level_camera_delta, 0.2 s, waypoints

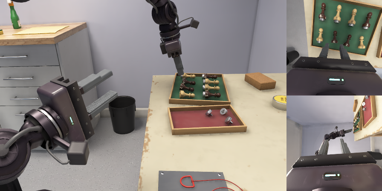R -79 169 413, 61 -16 78, 10 99 12, 38. L 122 281 807, 27 96 2, -12 5 -99, 36. Camera 350, -2 43 90, 100 5 0

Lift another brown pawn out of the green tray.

R500500499500500500500 L504520499500500500500
